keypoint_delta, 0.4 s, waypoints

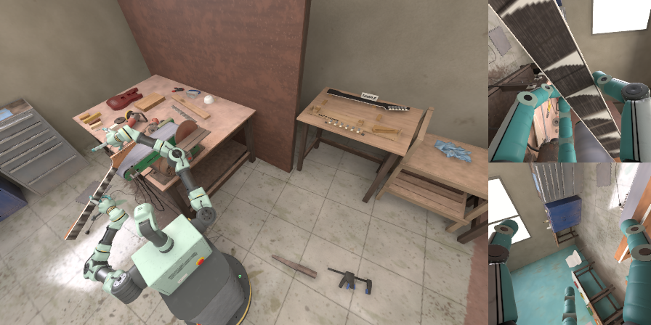R -904 744 898, -88 41 24, 10 66 -74, 142, tips 0 -82 147, 71 41 147, -72 41 147. L -1020 1002 675, -82 0 57, -24 -90 -35, 36, tips 0 43 149, 10 -15 148, -10 -15 148. Base. Camera 2022, -8 75 66, 99 11 0

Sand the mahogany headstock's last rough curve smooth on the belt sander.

R512483469501497503502504509t500500500i513514490m500501500 L486485482504514507496488495t500454480i488531486m511530486 B500500500
